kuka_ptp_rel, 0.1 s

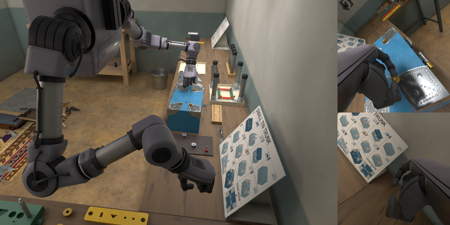R joints -10 26 132 30 -78 -1, 411 -303 1075, 3 0 -100, 94 34 3, 10, tips 15 28 109, 22 64 109, 5 44 74, -11 40 66, -27 37 59. L joints 1 54 73 90 -93 -109, 324 544 965, 0 0 -100, 6 100 0, 2, tips 15 -33 108, 22 -56 110, 5 -44 67, -12 -41 59, -27 -39 54. Torso joints 637. Base. Camera 387 -752 1623, -11 83 -55, 99 13 0

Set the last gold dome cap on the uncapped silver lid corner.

R: PTP_REL {A1 0.03, A2 -0.06, A3 -0.01, A4 -0.02, A5 -0.03, A6 -0.04}
R: GRIP(10.0)
L: PTP_REL {A1 -0.24, A2 -0.20, A3 0.03, A4 -0.15, A5 0.25, A6 -0.11}
L: GRIP(0.3)
